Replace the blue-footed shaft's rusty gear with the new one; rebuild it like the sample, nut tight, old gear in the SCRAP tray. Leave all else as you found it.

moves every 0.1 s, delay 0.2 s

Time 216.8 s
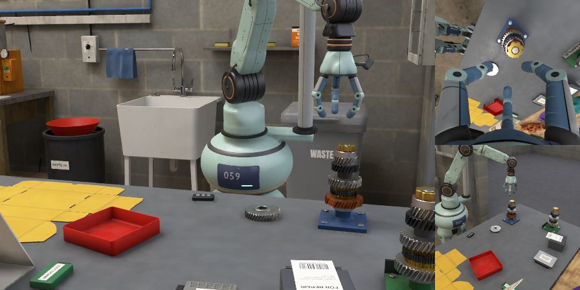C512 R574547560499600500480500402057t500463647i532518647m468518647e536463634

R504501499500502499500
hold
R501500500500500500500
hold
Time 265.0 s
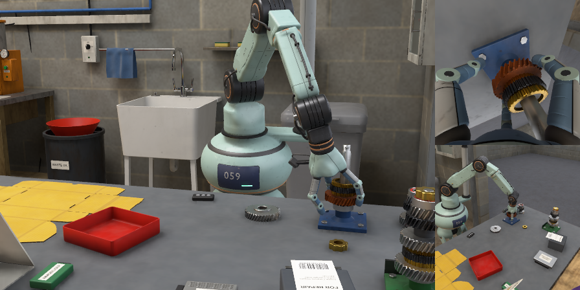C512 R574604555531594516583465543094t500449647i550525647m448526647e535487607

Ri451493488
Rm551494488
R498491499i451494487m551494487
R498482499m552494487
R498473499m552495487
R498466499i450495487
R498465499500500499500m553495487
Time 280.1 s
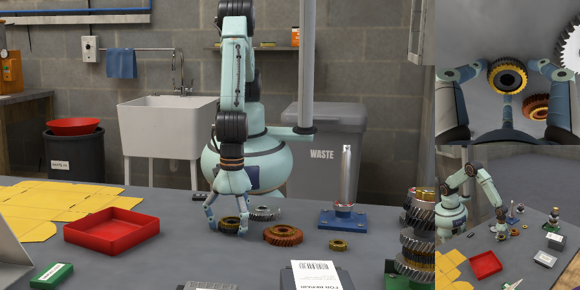C512 R506617546500600500600500491083t500450646i542525646m458525646e511490604

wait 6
R500490500500499500500
R500479500500497500500
R501473500500496500500
R504472498500496500500t500506500i496497500m504497500
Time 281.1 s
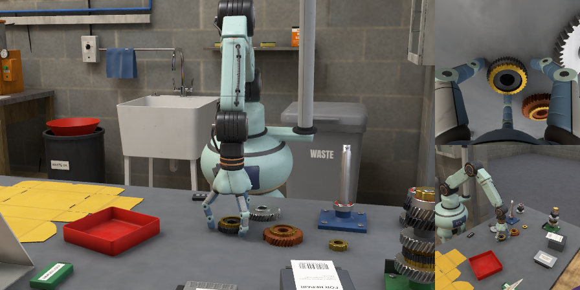C512 R506616546500600500600500491086t500448646i544526646m456526646e511489605

R513474493500496500500
R523478488500495500500i496497500m504497500
R533482484500494500500t500505500i496497500m504497500
R539486481500494500500i496498500m504498500
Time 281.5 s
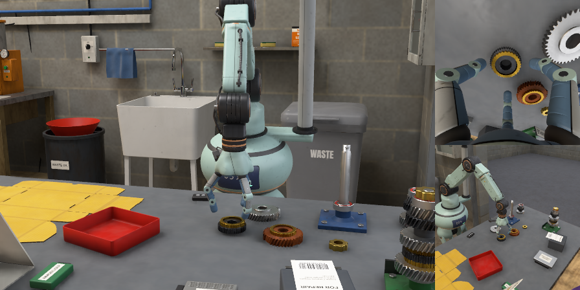C512 R509604545500600500600500497080t500452646i542524646m458524646e513483609

R541488480500494500500t500505500i494496499m506496499
R540490480500494500500t500517497i478488494m522488494
R532492484500495500500t500505500i493496499m507496499
R524495489500496500500t500497501i503502501m496502501
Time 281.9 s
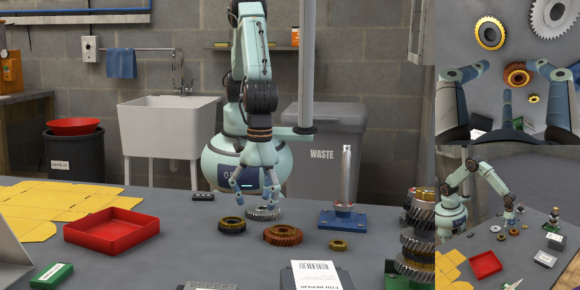C512 R522598539500600500600500505071t500457646i538522646m462522646e520484608

R515496493
R508498496500499499500
R503499498
hold
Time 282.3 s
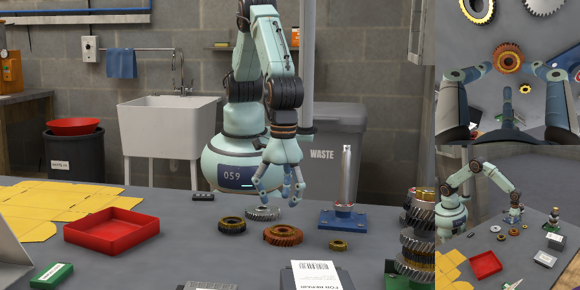C512 R536595533499600500599501512061t500460646i533519646m467519646e526487606

R501500499
hold
hold
hold
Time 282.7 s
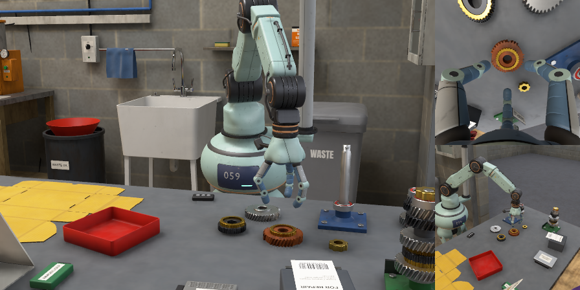C512 R536594532500600500599500513067t500458647i536521646m464521646e526487605

hold
R500508500
R500518500
R500527500
R500531500
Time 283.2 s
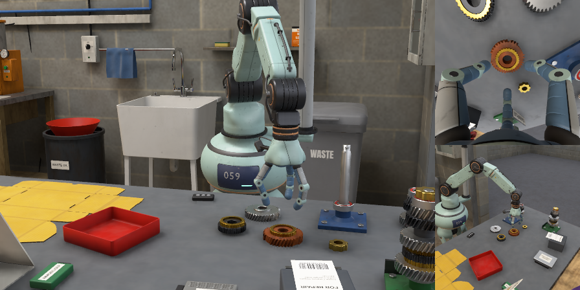C512 R537597532500600500599500513067t500458647i536521646m464521646e526488605

R500529500
R500523500
R500517500
R500513500
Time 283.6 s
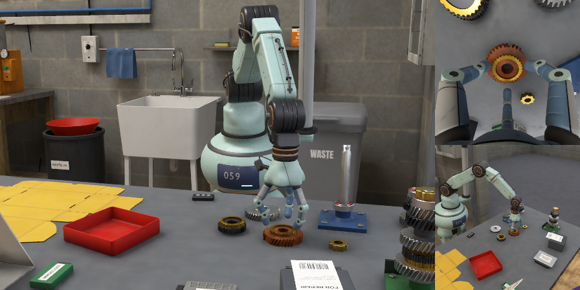C512 R537609532500600501599500513067t500458647i536521646m464521646e527494601

R500507500
R500503500
Rt500505500i496498501m504498501
hold
Ri496498500
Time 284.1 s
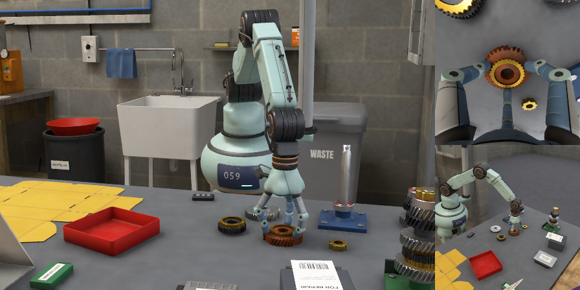C512 R537613532500600500599500513067t500458647i536521646m464521646e527497599

Rt500499500i495498500m504498500
Ri495497500m505498500
Ri499500500
Rm504498500
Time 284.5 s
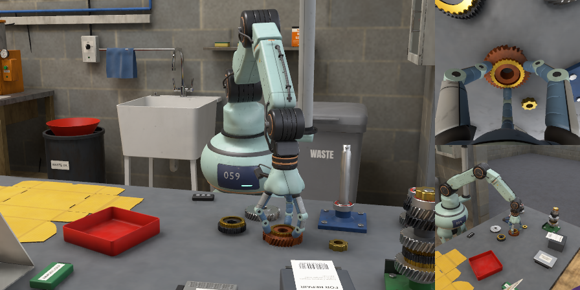C512 R537613532501600500599499512062t500461647i534519647m466519647e527497599

Rt500504499i496498499m503499499
Rt500508498i491496498m507496498
Rt500511498i487493497m511494497
hold
hold
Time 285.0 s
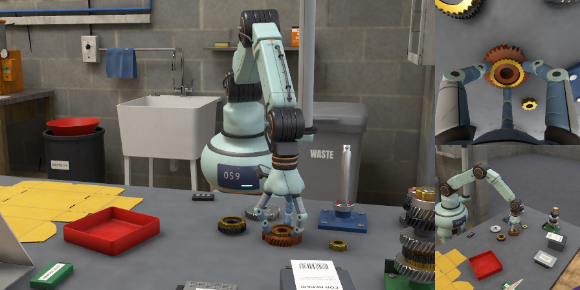C512 R537613532501600500599499512059t500461646i533518646m468518646e527497599

Rt500509498
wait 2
R500495501
R500487502
R499480507
R497477517500501500500
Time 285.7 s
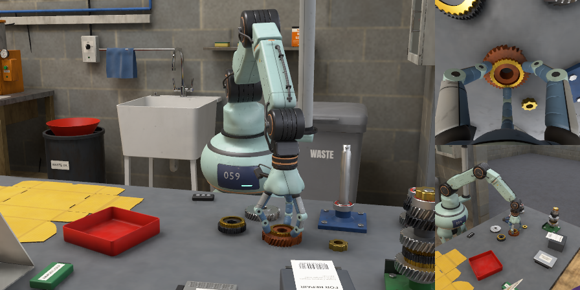C512 R537613532500600500599500513058t500461646i532518646m469517646e527496599

R494476529
R492476538500501500500
R491478544
R490478546
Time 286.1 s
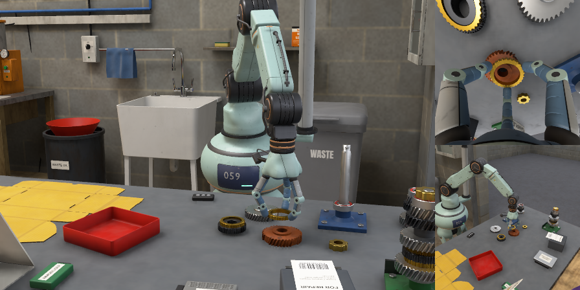C512 R535603539500600500599500512058t500461646i532518646m469517646e526486606

R490479545501501500500
R491480543
R493483536
R495487527
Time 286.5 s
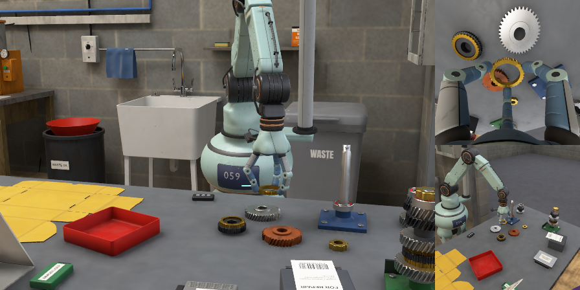C512 R531594558500600499599500510058t500461646i532518646m469517646e523471620

R497492517
R498495509
R499497505
Ri489492497
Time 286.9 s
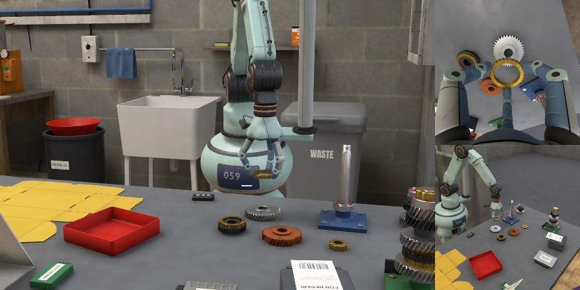C512 R528588570500600500599500510058t500461646i532518646m469517646e521464631

R500500501
hold
hold
hold
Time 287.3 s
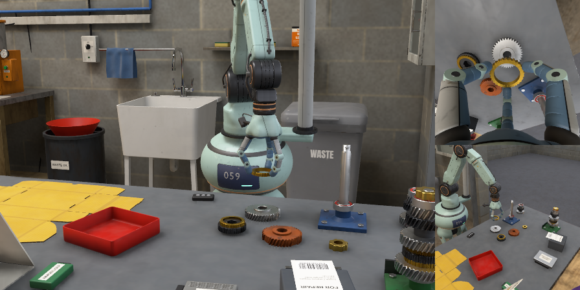C512 R528588572500600500599500510058t500461646i532518646m469517646e521463632

hold
R500509500
R500521500
R500532500500501500500
R500538500
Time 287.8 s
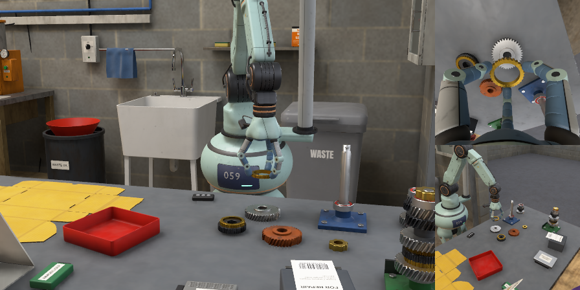C512 R528589572500600500599500510058t500461646i532518646m469517646e521463631

R500536501
R500531500
R500522500
R500515500
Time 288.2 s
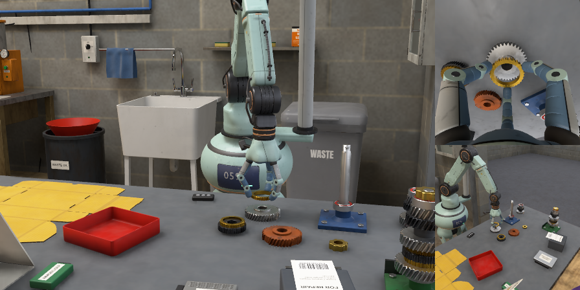C512 R528606572500600500600500509058t500461646i532518646m469517646e522470621

R500510500
R500509500
R500505500
hold
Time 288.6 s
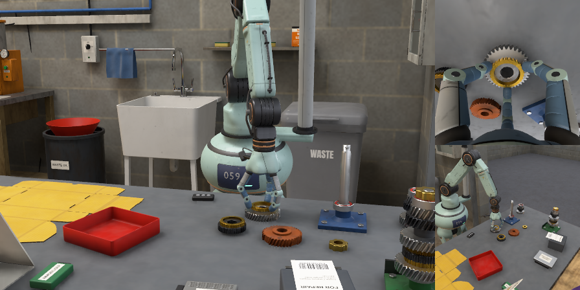C512 R528612572500600500600500509058t500461646i532518646m469517646e522475616

hold
R500501500t500507499i492494498m507496499
Rt500502500i497498500m502499500
Rt500499500i501501500m499501500
Rt500497500i503502500m497502500
Rt500496500i504502500m496502500
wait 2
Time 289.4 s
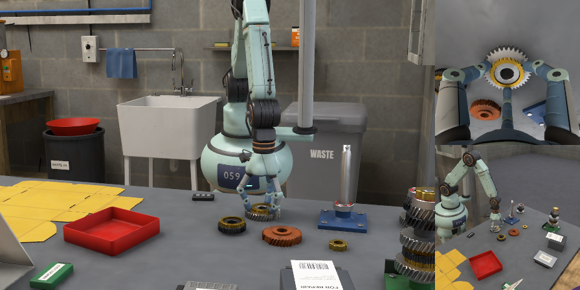C512 R528613572500600500600500509063t500459647i534519646m467519646e522476615

Ri502501500m498501500
Ri502501500m498501500
Rt500499499
Ri502501500m498501500
hold
Rt500501500
R501499500i502501501
R501490500500501500500
R499480499500502500500m499501500
R494476495500503501500i499500500
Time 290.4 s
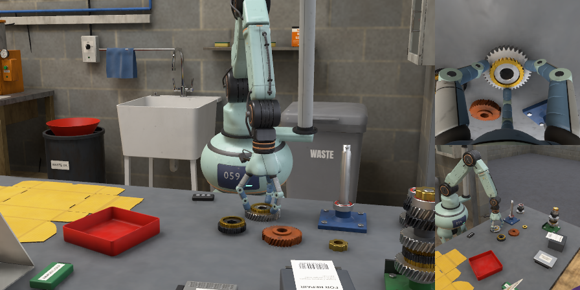C512 R528613572500600500600500509069t500457646i537521646m464520646e522476615

R489478488500504501500t500494501i504503500m494504501
R480481476500506500500t500492501i506504500m493505501
R472485467500507500500
R467489463500506500500
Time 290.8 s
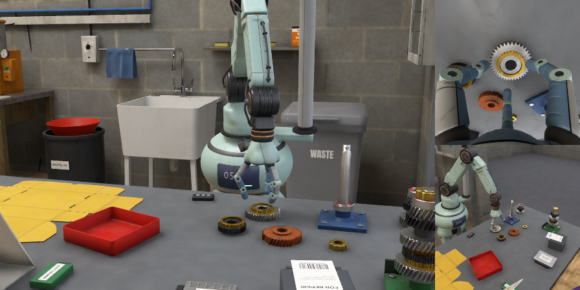C512 R527605570500600500600500506070t500457646i538521647m463521646e521471620

R468492464500506500500m498501500
R473494470500505500500
R480495477500504500500
R487497485
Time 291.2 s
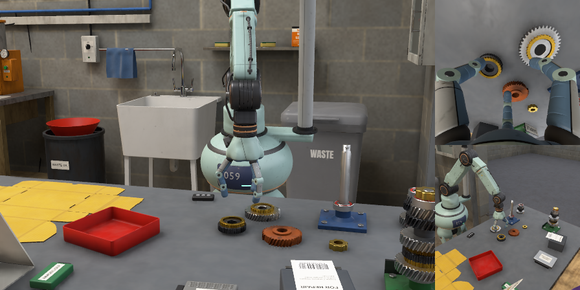C512 R513599554500600500600500495085t500449647i544525647m457525647e515475616

R492498491499501501500
R497499496
R499500498
hold
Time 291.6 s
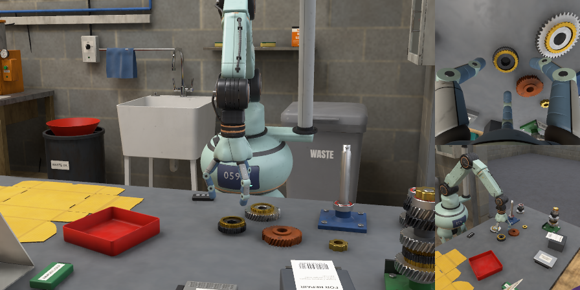C512 R507597547500600500600500491085t500449647i544525647m456526647e512478613

hold
R500500500
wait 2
R500508500
R500518500
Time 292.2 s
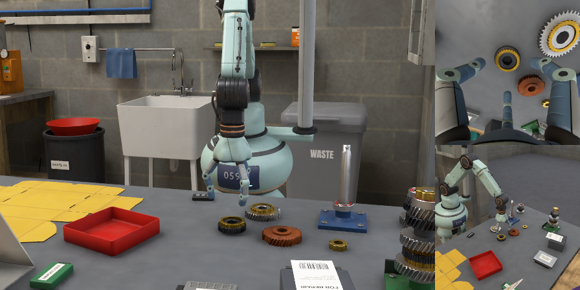C512 R506597547500600500600500491085t500449647i544525647m456526647e512479613

R500528500
R500533500
R500530500
R500524500
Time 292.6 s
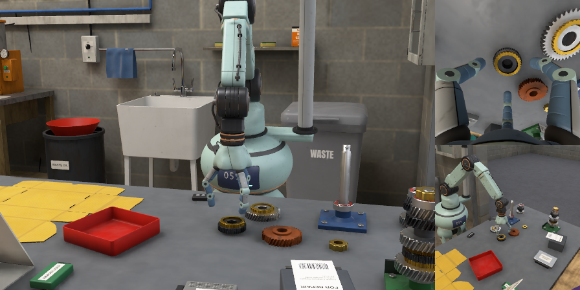C512 R506604547500600500600500491085t500449647i544525647m456526647e512482610

R500519500
R500514500
R500507500
hold
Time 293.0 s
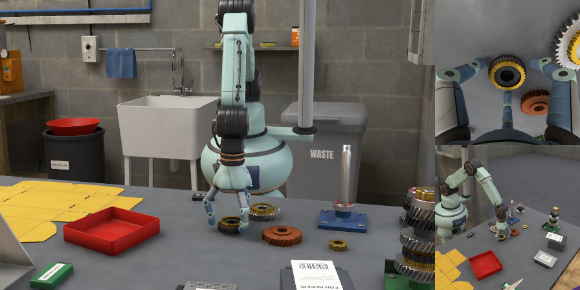C512 R506615547500600500600500491085t500449647i544525647m456526647e511488605

hold
R500500500t500506500i495497500m505497500
Rt500512500i490494500m510494500
Ri490494500m510494500
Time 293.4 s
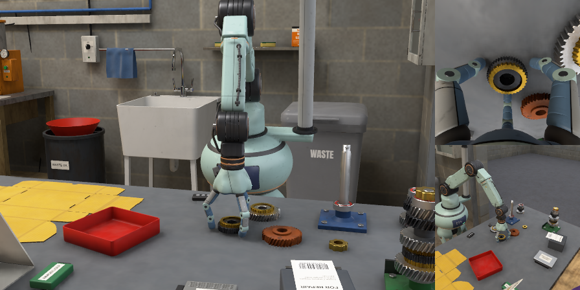C512 R506617547500600500600500491085t500449647i544525647m456526647e511489604

Rt500511500i490495500m510494500
Rt500510498i488494497m512493497
Rt500526491i469482487m531482487
Rt500540481i454473470m546473470
Rt500542479i452472467m548472467
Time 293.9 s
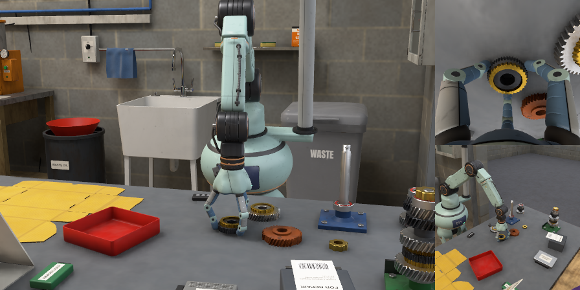C512 R506617546500600500600500491066t500459648i536521647m464521647e511489604

hold
Rt500540480
Rm546471468
Rt500539481
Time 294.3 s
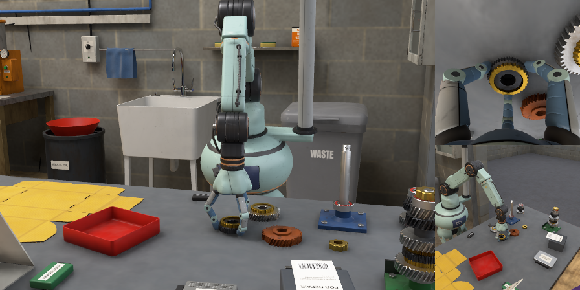C512 R506617546500600500600500491063t500462646i534520646m466521646e511490604

hold
R500499500500501500500
hold
R500495500500499500500
R500488500500497500500
R502480503500497500500
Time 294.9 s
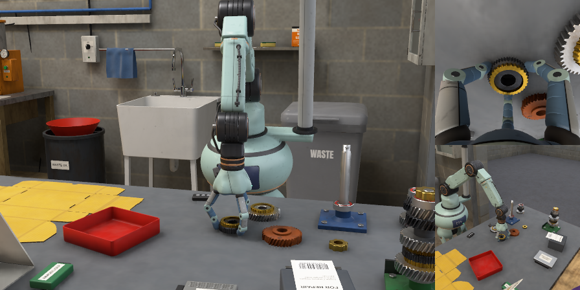C512 R506617546500600500600500491063t500462646i534521646m466521646e511490604

R507475508500497500500
R513470514500496500500
R519468522500496500500
R523467527500495500500
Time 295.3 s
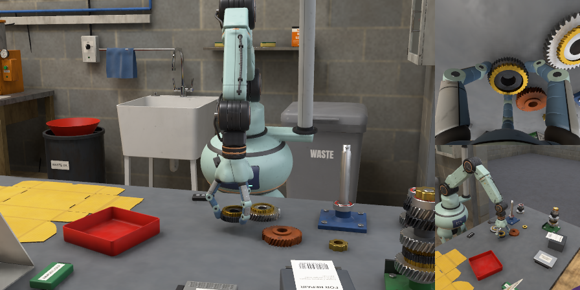C512 R508609549500600500600500495063t500462646i534521646m466521646e512485608

R525468530500495500500
R525469529501495500500
R524470529501495499500
R521474525501496499500
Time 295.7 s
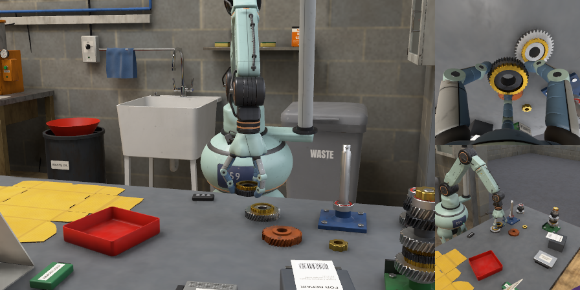C512 R518596560500600499600501503063t500462646i534521646m466521646e517472619

R517479520500497500500
R512486513500498500500
R507491507
R503495503
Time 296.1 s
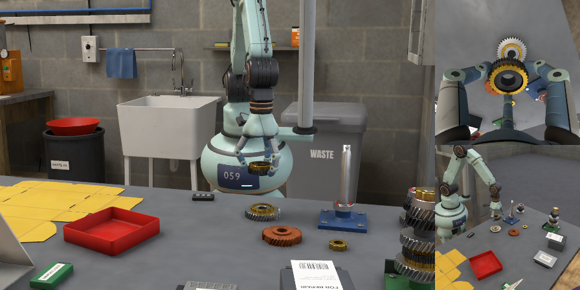C512 R526586570500600499600500508063t500462646i534521646m466521646e520463632

R501496502501499500500
hold
hold
hold
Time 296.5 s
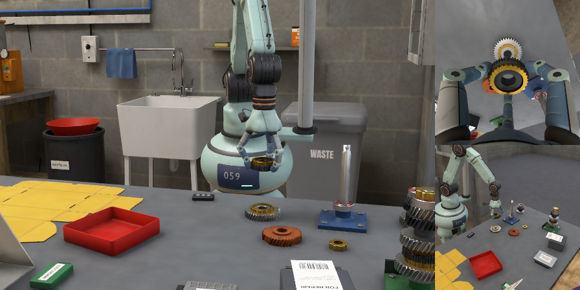C512 R528584572500600500600500509063t500462646i534521646m466521646e521461634

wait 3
R501509500
R500521501
R500532501
R500538500
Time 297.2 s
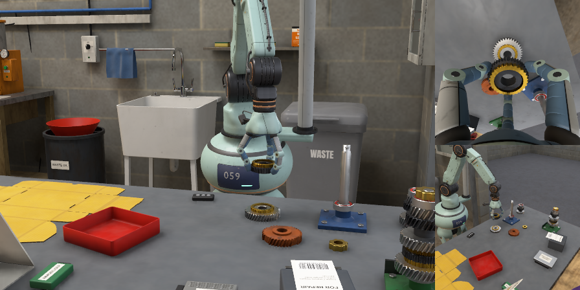C512 R528587572500600500600500509063t500462646i534521646m466521646e521462633

R500538500
R499531501
R499522501
R500514501
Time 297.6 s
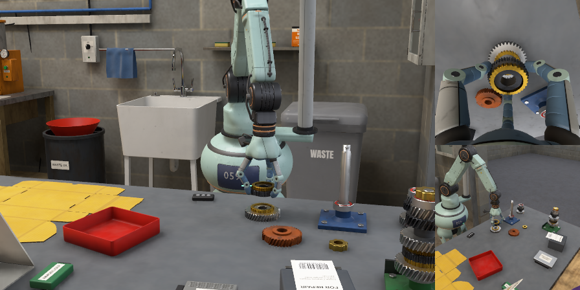C512 R528604572500600501600500509063t500462646i534521646m466521646e522469623

R500510500
R500508500
R500504500
hold
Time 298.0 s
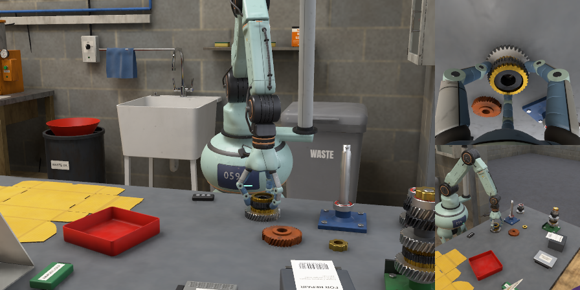C512 R528611572500600500600500509063t500462646i534521646m466521646e522474617

hold
R500500500t500531488i462476479m537475480
Rt500511497i485491496m514491496
Rt500499500i501500500m499500500
Rt500497500i502502500m498502500
Rt500496500i504503500m496502500
Rt500488500i510506500m490505500
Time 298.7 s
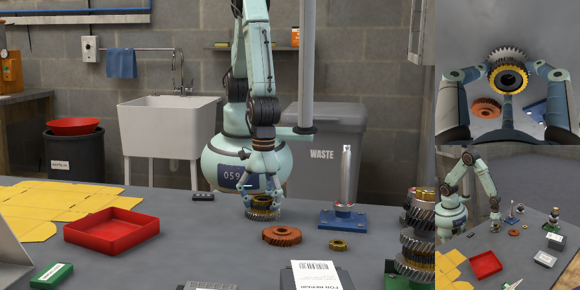C512 R528611572500600500600500509065t500460646i536521647m465522646e522475616

Ri510505500m489505500
Rt500492500i506503500m493503500
Rt500498500
Rm500499500
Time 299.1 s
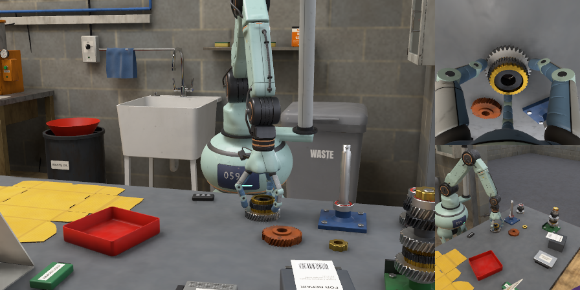C512 R528612572500600500600500509084t500450646i544526647m457526647e522475616

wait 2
R500488500500495500500
R500475500500490500500
R497466499500487500500
R494464498500487500500t500494500i505502500m495503500
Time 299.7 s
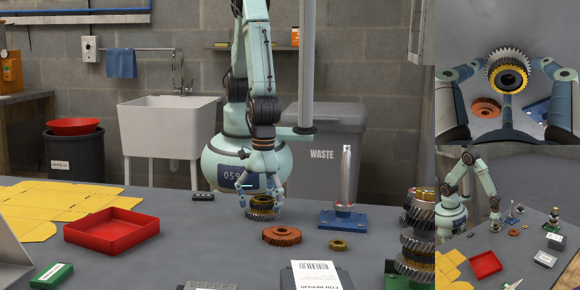C512 R528610572500600500599500512089t500448646i546527647m454526646e522473618

R488468496500489499500t500483500i514508500m486508500
R484476494500492500500
R486486494500495500500t500489500
R492493496
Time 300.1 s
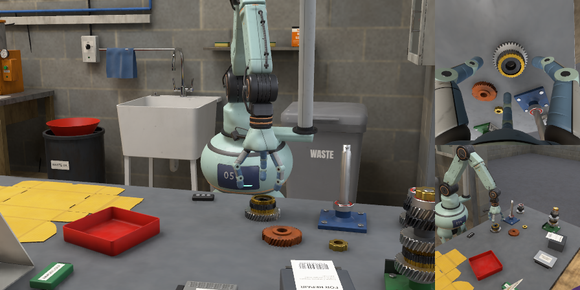C512 R525595571500600500595500530099t500442647i550529647m450529647e520466627

R496497498
hold
hold
R500500500
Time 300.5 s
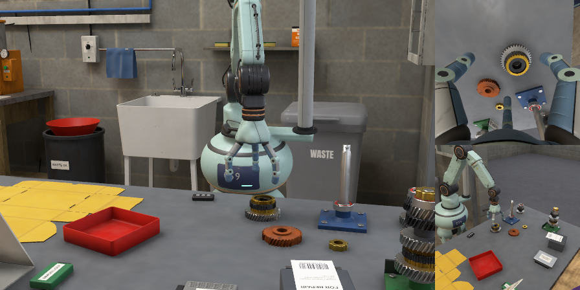C512 R521591569500600500594500534121t500431647i559534647m441534647e518465629

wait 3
R500512500501499500500
R500525500
R500538500
R500544500
